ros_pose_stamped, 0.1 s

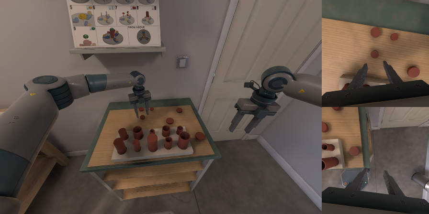R 428 -421 183, 0 0 -100, -21 -98 0, 62. L 690 59 86, -1 0 -100, 29 -96 0, 59. Base. Camera 141 -11 595, 77 -8 -64, -10 -99 0
right_pose: {position: {x: 0.4281, y: -0.4208, z: 0.1828}, orientation: {x: 0.995, y: -0.104, z: -0.001, w: 0.001}}
right_gripper: {position: 0.0617}
left_pose: {position: {x: 0.6898, y: 0.0593, z: 0.0865}, orientation: {x: -0.989, y: -0.147, z: 0.006, w: 0.000}}
left_gripper: {position: 0.0592}
base: {forward: 0.0000, left: 0.0000, turn_left: 0.000}

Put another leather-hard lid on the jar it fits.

right_pose: {position: {x: 0.4282, y: -0.4205, z: 0.1828}, orientation: {x: 0.995, y: -0.104, z: -0.001, w: 0.001}}
left_pose: {position: {x: 0.7200, y: 0.0673, z: 0.0563}, orientation: {x: -0.992, y: -0.130, z: -0.002, w: -0.001}}
base: {forward: -0.0001, left: 0.0002, turn_left: 0.000}
